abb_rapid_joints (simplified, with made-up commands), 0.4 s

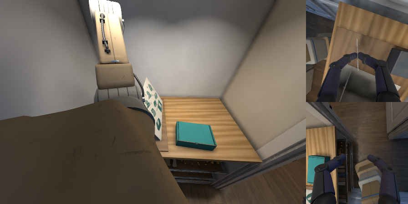R joints 113 -1 -99 103 -83 -4 -48, 408 -55 316, 42 -3 -91, -42 -89 -17, 54, tips 0 -36 146, 0 34 146. L joints -5 126 -95 112 -4 18 -4, -65 603 193, -21 -9 -97, -1 100 -9, 0, tips 0 8 144, 0 -6 145. Torso joints 631. Base. Head 72 41. Camera 40 83 689, 24 71 -66, 95 -32 0
T_ROB_R: MoveAbsJ [112.7,-1.5,-98.8,103.2,-83.5,-4.1,-48.5], v10, fine, tool0;
T_ROB_R: g_MoveTo 53.8;
T_ROB_R: Set_thumb [0.0,-35.9,145.7];
T_ROB_R: Set_index [0.0,34.5,146.5];
T_ROB_L: MoveAbsJ [-4.6,126.1,-94.7,112.4,-4.2,18.5,-4.5], v10, fine, tool0;
T_ROB_L: g_MoveTo 0.0;
T_ROB_L: Set_thumb [0.0,8.3,144.5];
T_ROB_L: Set_index [0.0,-5.6,144.6];
Set_torso [631.2];
Set_base [0.0,0.0,0.0];
Set_head [71.5,41.2];

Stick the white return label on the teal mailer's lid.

T_ROB_R: MoveAbsJ [112.9,-1.8,-98.7,103.3,-83.6,-4.1,-48.2], v300, fine, tool0;
T_ROB_R: Set_thumb [0.0,-36.0,145.7];
T_ROB_R: Set_index [0.0,34.7,146.5];
T_ROB_L: MoveAbsJ [-4.5,125.9,-95.0,112.1,-4.0,18.6,-4.6], v200, fine, tool0;
T_ROB_L: Set_thumb [0.0,6.4,143.7];
T_ROB_L: Set_index [0.0,-3.1,143.5];
Set_base [83.5,-53.7,9.9];
